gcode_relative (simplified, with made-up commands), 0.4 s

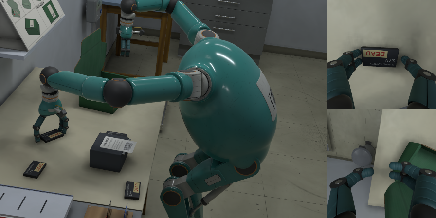R 472 -198 137, 2 0 -100, -37 93 0, 30, tips 0 -24 130, 12 23 131, -12 23 131. L 563 397 16, 0 0 -100, 50 87 0, 91, tips 0 55 146, 12 -54 147, -12 -53 147. Base. Camera -104 1819 972, 15 -87 -46, -97 -23 11

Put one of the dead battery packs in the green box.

T1 G91 G1 X0.0 Y0.0 Z0.0 A0.0 B0.0 C0.0 S29.9
T2 G91 G1 X-0.5 Y-0.3 Z-0.1 A0.0 B0.0 C0.0 S62.9
T2 M100 (thumb) 0.0 -1.4 -1.9
T2 M100 (index) 0.0 4.5 -5.6
T2 M100 (middle) 0.0 3.8 -5.0
